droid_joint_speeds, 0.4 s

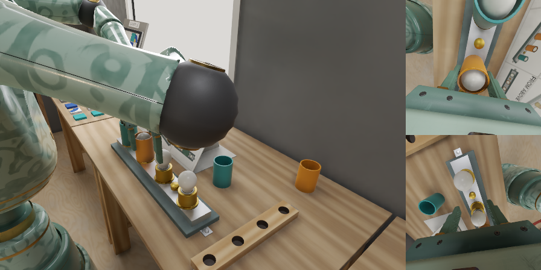R joints 74 51 -88 121 -140 102 135, 376 -206 952, 0 0 -100, -99 11 0, 60. L joints 93 3 -120 93 105 -71 22, 383 -19 893, 0 0 -100, 100 0 0, 57. Torso joints 390. Base. Camera 105 -676 1298, 54 70 -48, 80 -60 2

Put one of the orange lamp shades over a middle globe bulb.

[0.05, -0.21, 0.01, -0.63, 0.12, -0.12, -0.46, 0.28, 0.01, 0.00, 0.01, 0.00, 0.01, -0.01, -0.01, 0.36, 0.000, 0.000, 0.000, 0.000]
